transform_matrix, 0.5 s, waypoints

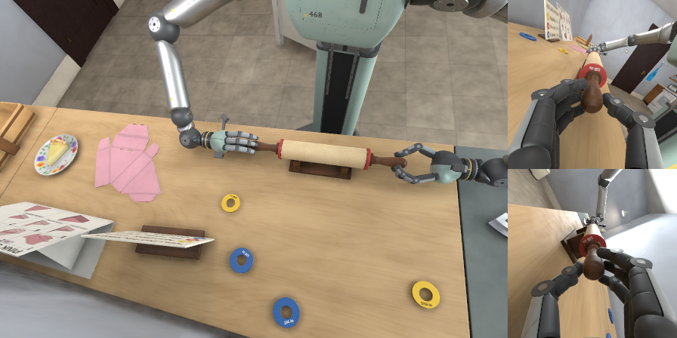R 434 -151 80, -20 98 -1, 30 7 95, 26, tips 0 -21 144, 23 15 145, 0 23 147, -23 14 145. L 344 279 79, 20 -98 -4, -89 -20 40, 27, tips 0 22 144, 23 -16 145, 0 -22 146, -23 -16 145. Base. Camera 776 148 806, -32 -32 -89, -42 89 -17
right matrix: -0.931 0.302 -0.203 0.434 -0.191 0.069 0.979 -0.151 0.310 0.951 -0.007 0.080; gripper: 0.026; thumb: 0.000 -0.021 0.144; index: 0.023 0.015 0.145; middle: 0.000 0.023 0.147; ring: -0.023 0.014 0.145
left matrix: 0.398 -0.895 0.203 0.344 0.041 -0.204 -0.978 0.279 0.917 0.397 -0.045 0.079; gripper: 0.027; thumb: 0.000 0.022 0.144; index: 0.023 -0.016 0.145; middle: 0.000 -0.022 0.146; ring: -0.023 -0.016 0.145
base: 0.000 0.000 0.000

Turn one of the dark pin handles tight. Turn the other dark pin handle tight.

right matrix: -0.143 0.967 -0.210 0.435 -0.023 0.209 0.978 -0.152 0.989 0.145 -0.008 0.080; gripper: 0.011; thumb: 0.000 -0.012 0.142; middle: 0.000 0.013 0.145
left matrix: -0.623 -0.754 0.208 0.344 -0.168 -0.131 -0.977 0.279 0.764 -0.644 -0.045 0.079; gripper: 0.012; thumb: 0.000 0.014 0.141; middle: 0.000 -0.014 0.144; ring: -0.023 -0.017 0.145
